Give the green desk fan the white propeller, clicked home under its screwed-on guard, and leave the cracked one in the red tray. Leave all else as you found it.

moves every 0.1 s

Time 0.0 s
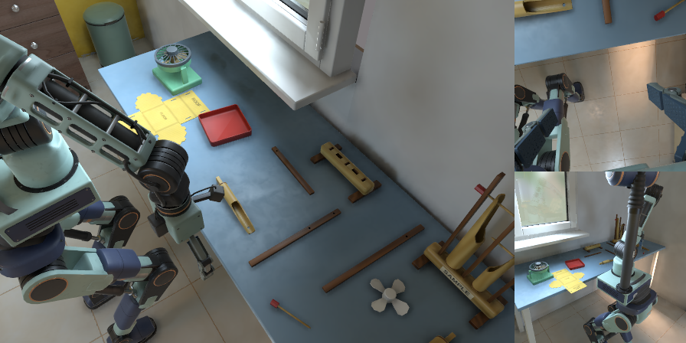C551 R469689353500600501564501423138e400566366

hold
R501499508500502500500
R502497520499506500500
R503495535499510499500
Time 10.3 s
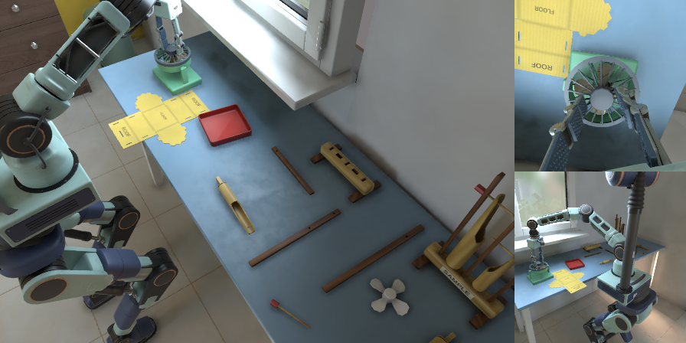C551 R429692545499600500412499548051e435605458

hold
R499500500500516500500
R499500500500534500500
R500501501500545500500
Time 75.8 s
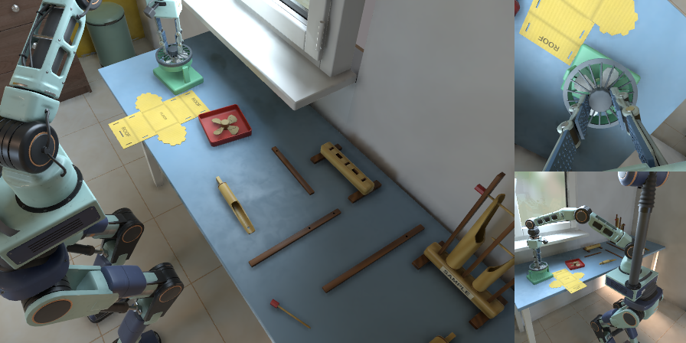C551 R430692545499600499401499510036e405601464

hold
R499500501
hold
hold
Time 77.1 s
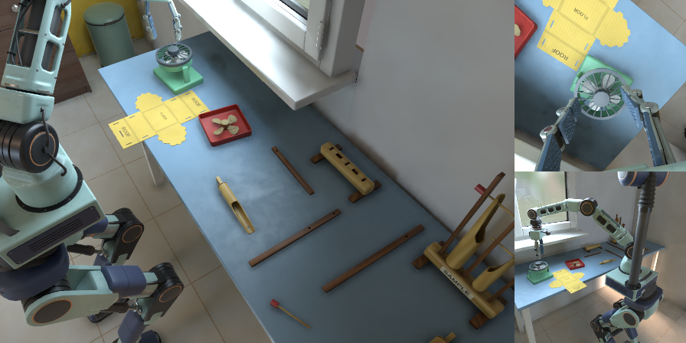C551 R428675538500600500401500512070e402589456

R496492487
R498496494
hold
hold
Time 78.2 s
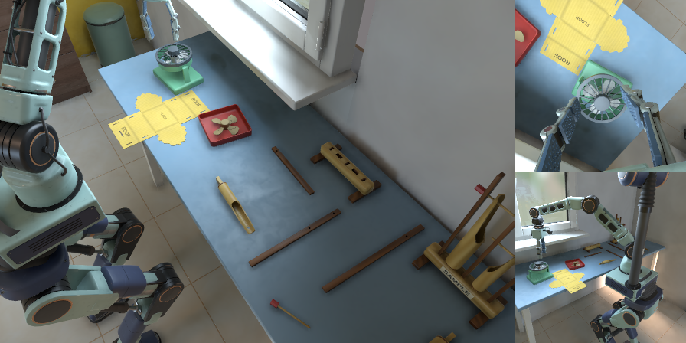C551 R427674536500600500401500512070e401585453

done
